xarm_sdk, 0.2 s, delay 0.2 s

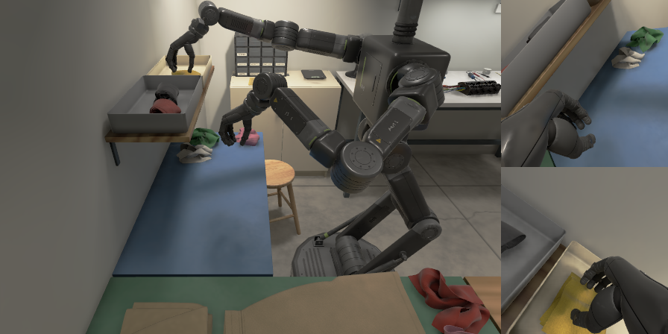R 732 -161 1204, 5 6 -100, 100 0 5, 43, tips 15 19 124, 21 76 125, 4 77 126, -13 77 121, -28 79 110. L 514 176 1077, 2 -1 -100, -90 44 -2, 15, tips 15 -32 125, 21 -62 125, 4 -62 126, -13 -62 121, -28 -64 109. Base. Camera 480 1033 1538, -1 -84 -55, -100 1 0
right.set_servo_cartesian([732.5, -160.8, 1203.9, 177.3, -3.6, 90.1])
right.set_gripper_position(381)
right.move_thumb(14.8, 18.6, 124.4)
right.move_index(21.1, 76.4, 125.1)
right.move_middle(4.1, 77.0, 125.6)
right.move_ring(-12.7, 77.1, 121.5)
right.move_little(-27.7, 79.2, 109.6)
left.set_servo_cartesian([514.3, 176.2, 1076.5, -178.7, -0.1, -115.9])
left.set_gripper_position(134)
left.move_thumb(15.1, -31.6, 124.6)
left.move_index(20.9, -61.8, 125.5)
left.move_middle(4.1, -61.6, 125.6)
left.move_ring(-12.5, -62.3, 121.5)
left.move_little(-27.7, -64.1, 109.4)
base.move(0.0, 0.0, 0.0)

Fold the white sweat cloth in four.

right.set_servo_cartesian([726.0, -170.5, 1246.1, 171.9, -5.7, 90.5])
right.set_gripper_position(406)
right.move_thumb(14.7, 16.1, 124.5)
right.move_index(21.0, 77.2, 125.1)
right.move_middle(4.2, 76.9, 125.7)
right.move_ring(-12.7, 77.9, 121.5)
right.move_little(-27.6, 79.8, 109.6)
left.set_servo_cartesian([514.2, 174.7, 1076.8, -178.7, 0.0, -115.9])
left.set_gripper_position(129)
left.move_thumb(15.2, -31.4, 124.4)
left.move_index(20.9, -61.9, 125.3)
left.move_middle(4.1, -61.5, 125.6)
left.move_ring(-12.6, -62.2, 121.5)
left.move_little(-27.7, -64.0, 109.5)
